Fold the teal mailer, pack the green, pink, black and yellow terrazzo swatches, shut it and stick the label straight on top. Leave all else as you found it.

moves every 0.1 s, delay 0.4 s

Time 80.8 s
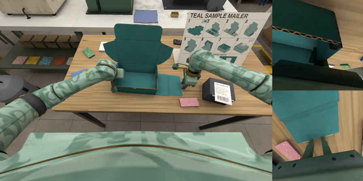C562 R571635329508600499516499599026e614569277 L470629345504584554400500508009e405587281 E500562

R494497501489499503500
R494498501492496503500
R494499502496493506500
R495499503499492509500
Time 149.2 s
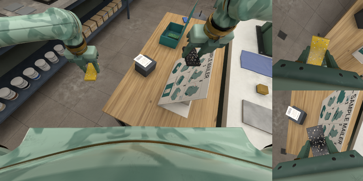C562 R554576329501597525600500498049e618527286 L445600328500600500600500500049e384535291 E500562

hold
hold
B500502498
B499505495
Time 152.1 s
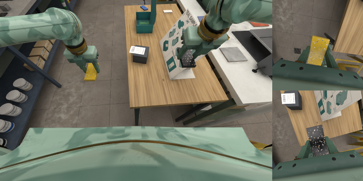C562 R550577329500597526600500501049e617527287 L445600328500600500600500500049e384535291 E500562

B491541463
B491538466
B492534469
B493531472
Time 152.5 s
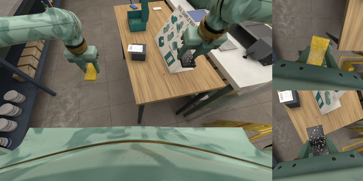C562 R550577329500597526600500501049e617527287 L445600328500600500600500500049e384535291 E500562

B494528474
B494524478
B495520482
B496516485
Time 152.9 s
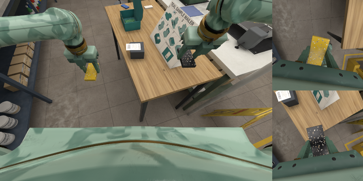C562 R550577329500597526600500501049e617527288 L445600328500600500600500500049e384535291 E500562

B497512489
B498508493
hold
hold
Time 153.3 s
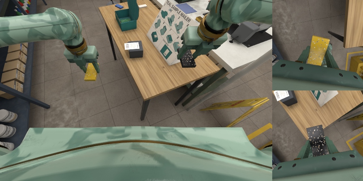C562 R550577329500597526600500501049e617527288 L445600328500600500600500500049e384535291 E500562

hold
hold
hold
hold
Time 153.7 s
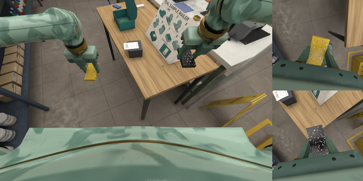C562 R550577329500597526600500501049e617527287 L445600328500600500600500500049e384535291 E500562

B501501499
B502504498
B503507496
B504510494
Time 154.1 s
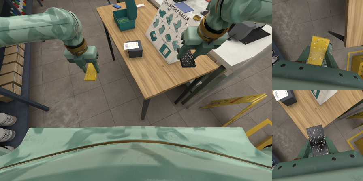C562 R550577329500597526600500501049e617527287 L445600328500600500600500500049e384535291 E500562

B506513492
B508516491
B510519489
B511522487
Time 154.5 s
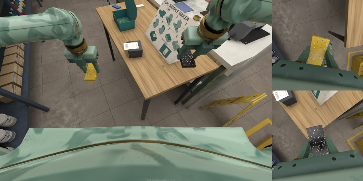C562 R550577329499597526600500501049e616527287 L445600328500600500600500500049e383535291 E500562

B512525485
B514528483
B515531482
B516534480
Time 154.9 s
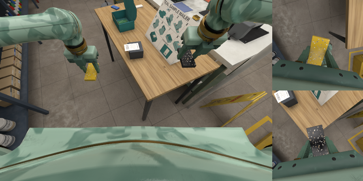C562 R550577329499597526600500501049e616527288 L445600328500600500600500500049e383535291 E500562

B518536478
B520539477
B521541476
B522544474
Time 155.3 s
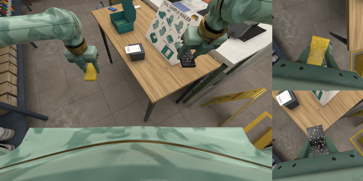C562 R550577329499597526600500501049e616527288 L445600328500600500600500500049e384535291 E500562

B523546473
B524548472
B525550471
B527552469
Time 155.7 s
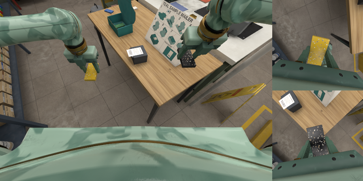C562 R550577329499597526600500501049e616527287 L445600328500600500600500500049e384535291 E500562

B528553468
B528555467
B529557466
B530558466
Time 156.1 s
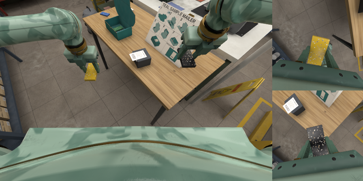C562 R550577329500597526600500501049e616527288 L445600328500600500600500500049e384535291 E500562

B530559465
B531560464
B532562463
B532562463
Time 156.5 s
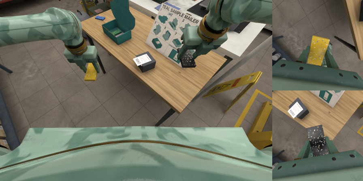C562 R550577329500597526600500501049e616527288 L445600328500600500600500500049e384535291 E500562

B532563463
B533564463
B533564462
B533564462
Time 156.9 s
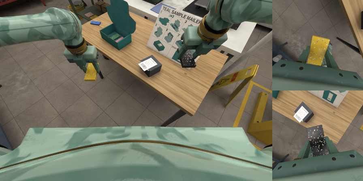C562 R550577329499597526600500501049e616527288 L445600328500600500600500500049e384535291 E500562

B533563462
B533563462
B533564462
B533563462
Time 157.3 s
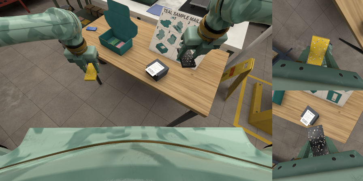C562 R550577329500597526600500501049e617527288 L445600328500600500600500500049e384535291 E500562

B532562463
B531562464
B531561464
B531560464
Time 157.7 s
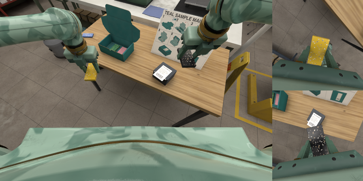C562 R550577329499597526600500501049e616527288 L445600328500600500600500500049e384535291 E500562

B531559465
B530558466
B529556466
B528555467
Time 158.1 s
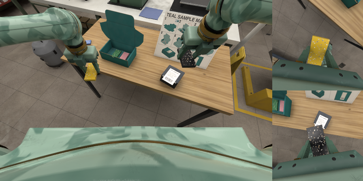C562 R550577329500597526600500501049e614527287 L445600328500600500600500500049e381535294 E500562

B527553469
B526551470
B525550471
B524548472
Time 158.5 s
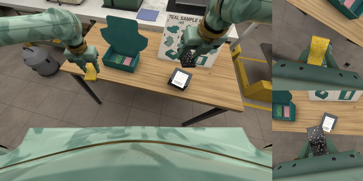C562 R550577329500597526600500501049e617527287 L445600328500600500600500500049e384535291 E500562

B523545473
B521542474
B520540476
B519538478
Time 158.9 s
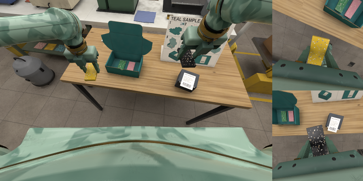C562 R550577329500597526600500501049e617527287 L445600328500600500600500500049e384535291 E500562

B518536479
B517533480
B515530482
B513527484
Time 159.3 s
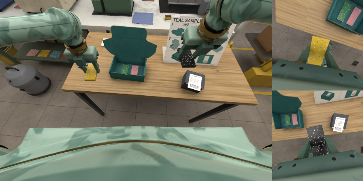C562 R550577329500597526600500501049e615527287 L445600328500600500600500500049e382535293 E500562

B512524486
B510522488
B509519489
B508515491
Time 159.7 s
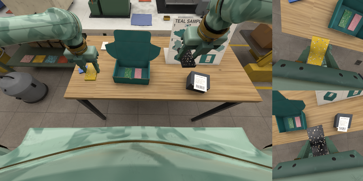C562 R550577329500597526600500501049e617527287 L445600328500600500600500500049e384535291 E500562

B506512493
B504509495
B503506496
hold
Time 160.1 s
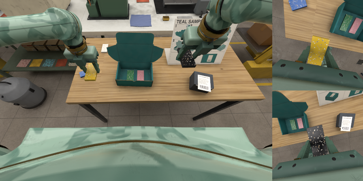C562 R550577329500597526600500501049e617527287 L445600328500600500600500500049e384535291 E500562

hold
hold
hold
hold
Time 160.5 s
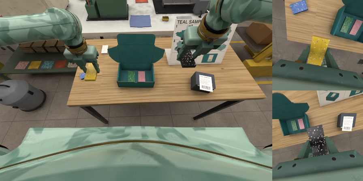C562 R550577329500597526600500501049e617527287 L445600328500600500600500500049e384535291 E500562

hold
R500502500 L500502500
R500509500e500505501 L500509499e500508501
R500517499e501511501 L500517499e499515502
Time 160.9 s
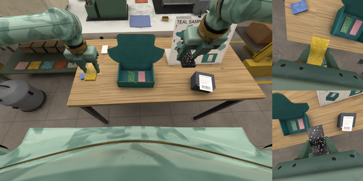C562 R550577329500597526600500501049e616527287 L445600328500600500600500500049e384535291 E500562

R500523500e501518502 L500523500e499520503
R500525500e501521502 L500525501e499522503
R501522500e501519502 L500522500e499521503
R501520499e501518502 L500520499e499520503
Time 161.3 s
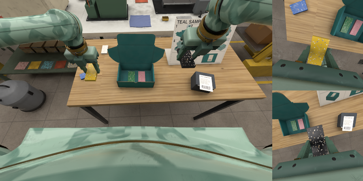C562 R550578329500597526600500501049e616528288 L445601328500600500600500500049e384536291 E500562

R500519499e501518503 L500519499e499520503
R500519499e501518503 L500519499e499519503
R500518499e501517503 L500518499e498518503
R500517499e501517503 L500517499e498518503
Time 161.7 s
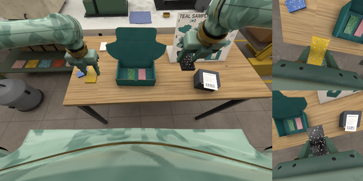C562 R550579327500597526600500501049e617526286 L445602326500600500600500500049e383535290 E500562

R500513499e501514503 L500512499e498516503
L500505500
hold
hold
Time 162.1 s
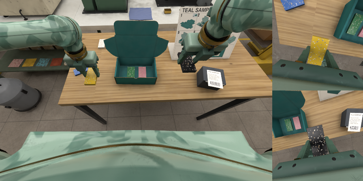C562 R550579324500597526600500501049e618525285 L445602323500600500600500500049e383535288 E500562

L500500498
hold
L500500500
L506500504
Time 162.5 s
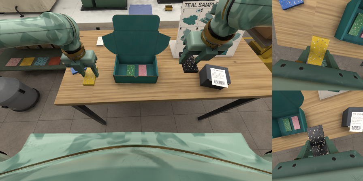C562 R550576322499597526600500501049e618523283 L445600321500600500600500500049e382533287 E500562

L514499509
L526499518
L537499527
L544499533500501500500
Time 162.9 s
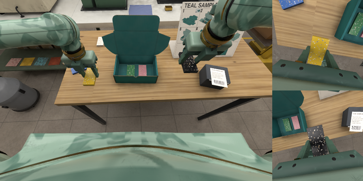C562 R550577322499597526600500501049e618523284 L445600322500600500600500500049e382534287 E500562

L547499535
L547499534
L547500533502501499500
L543506530
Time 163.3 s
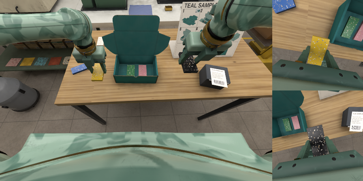C562 R550577322500597526600500501049e618523284 L453600328500600499600500500049e392533296 E500562

L537514525
L527526517
L518536509
L509541504
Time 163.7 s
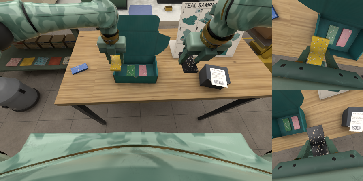C562 R550577322500597526600500501049e618523284 L473600342499600499600501499049e415535307 E500562

L504540502
L501534501
R500499499 L500527500
L499517499500500500500
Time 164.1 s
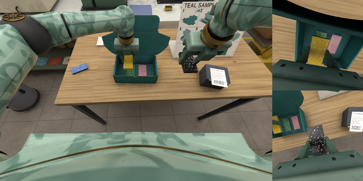C562 R550577322499597526600500501049e618523284 L488611352500600499600500499049e431543310 E500562

L499509499500500500512
hold
L500501500
hold
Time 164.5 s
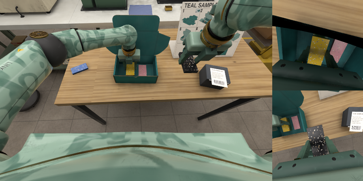C562 R550577322499597526600500501049e618523284 L490626353500600500600500498049e435552309 E500562

hold
hold
hold
hold
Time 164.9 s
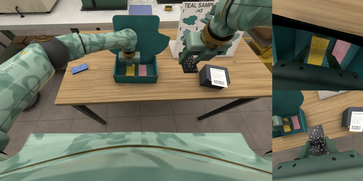C562 R550577322499597526600500501049e618523284 L490629353500600500600500498061e436554309 E500562

hold
hold
R500499499
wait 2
R493503504 L500494499
R485508511 L500488499
R473514521500501500500 L499477500
R464520529 L498466499
R459523533501501500500 L493458496
R457524534 L486456493500501500497
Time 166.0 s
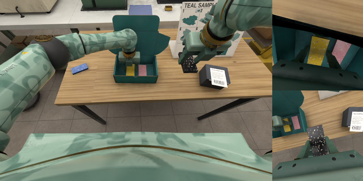C562 R549577323499597526600500501049e617523285 L489628353500600500600500498061e435553309 E500562

R456524534 L476459490501506498500
R458525532501501500500 L466465489501512495494
R462528527 L457473489502521491500
R469532521 L453479490504528488495
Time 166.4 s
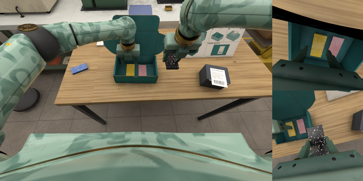C562 R538584333500597525600500500049e603527298 L489617353500600500600500498061e431545310 E500562

R478538513502500501500 L452482490505532487500
R485541507 L453483491506533486496
R492541503 L458485497507533486500
R496539501 L465486504509532485497
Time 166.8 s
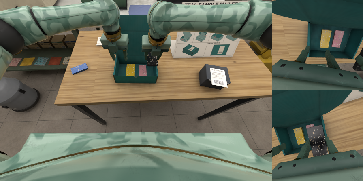C562 R520596347501597524600499498049e583535308 L477601349506600502599495485054e411539306 E500562

R499533500 L478488514512530485500
R500525500 L488490524514528484497
R501515500 L494491530516527484500
R501508499500500501512 L497491531517527484500
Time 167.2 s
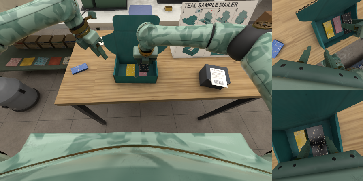C562 R511613353501597526600499498049e574547309 L457593345527596503578480441045e388543292 E500562

R500503499 L500493530515525485500
L503495529513521487496
L509500526510514491500
L513504521506507495500
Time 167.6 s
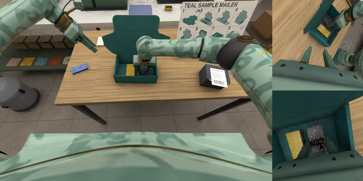C562 R510626353501597526600499498049e572554308 L448588353550587502539480410039e386549290 E500562

L510503512503503498500
hold
hold
hold
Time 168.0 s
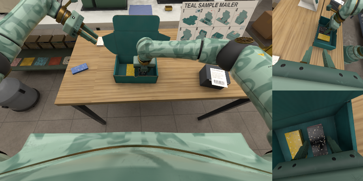C562 R510628353500597526600500498061e572554308 L449586367568573498501496400035e398552298 E500562

hold
hold
L500500499
L500500499
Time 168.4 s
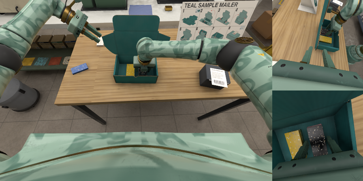C562 R510628353500597526600500498061e572554308 L452587371570572497498498400035e403552300 E500562

hold
hold
R500494500 L504501503
R501486500 L506503505
R502472499 L505502503
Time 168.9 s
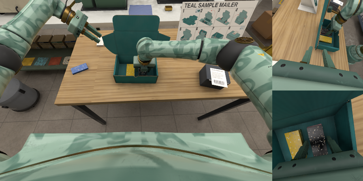C562 R510628353500597526600500498061e572554308 L452587370570572498498498400035e403552300 E500562

R504461497
R511454494500499500500
R521453490499496500496
R533460488498488503500
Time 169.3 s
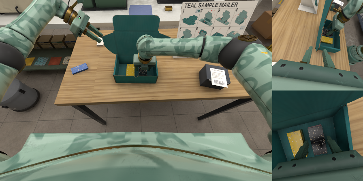C562 R511624353500597526600500498061e572553308 L453588372570572497498498400035e405552301 E500562

R542468488497479506494
R548476488495471508500
R551480488495465509494
R550482491496463510500 L500500500
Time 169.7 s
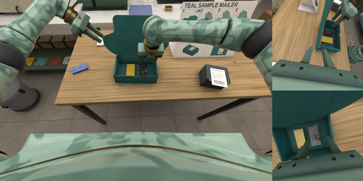C562 R517604350498597526600501503058e581542308 L454588372570572498498498400035e405552302 E500562

R546483495498463511497
R534485507504465512500
R522487518510467514497
R511489527514468516500
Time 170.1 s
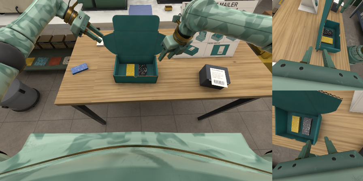C562 R538594345477596514588514546046e605540296 L453588372570572498498498400035e405552302 E500562

R506490533517470517497
R503492534518473516500
R500493532517476515500
R494498529512482511500
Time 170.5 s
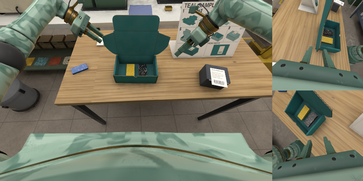C562 R551588349454589504549522584040e615544287 L454588372569572498498498400035e405552302 E500562

R488504525507490506497
R487506518504496502500
R490505511
R495502505
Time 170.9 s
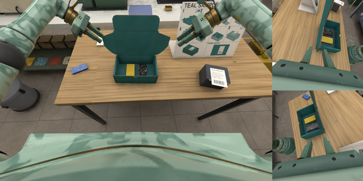C562 R552585363433574501509506599037e608550292 L453588372569572498498498400035e405552302 E500562

hold
hold
hold
hold
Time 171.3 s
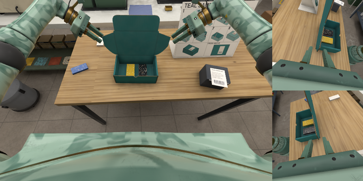C562 R548587370430572500502502600034e597552299 L454588372569572498498498400035e405552302 E500562

hold
L499499500
hold
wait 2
R497502500 L503502499500500500497
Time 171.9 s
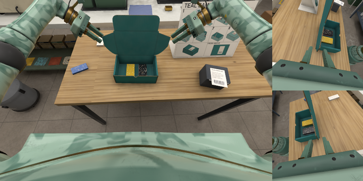C562 R547587371431572500503502600034e597551300 L454588372570572498498498400035e405552302 E500562

R494506500500500500493 L506506499
R490510500 L510510499500500500496
R487512500 L513513499500500500492
R489511499500500500497 L512511499
R492508499 L508508499
